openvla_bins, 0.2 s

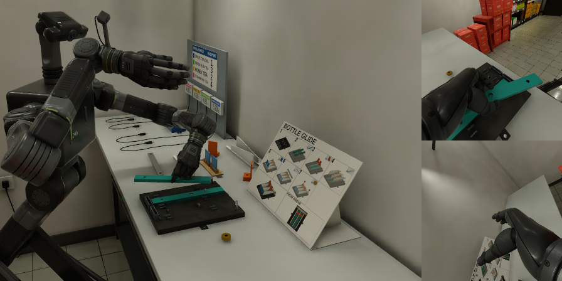R -87 -192 1016, 89 -3 45, 42 40 -81, 96, tips 15 -12 123, 21 106 124, 4 106 125, -13 107 122, -28 104 102. L -132 131 1433, -48 82 31, 2 -35 94, 17, tips 15 -25 124, 15 -68 124, 6 -45 63, -10 -43 55, -22 -42 51. Base. Camera 721, 2 -94 -35

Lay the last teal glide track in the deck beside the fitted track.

128 128 128 128 128 128 255 128 128 128 128 128 128 128 128 128 128 128 128 128 128 128 153 141 110 128 97 118 5 128 128 128 128 128 128 128 128 128 128 128 128 128 128 128 128 128 128
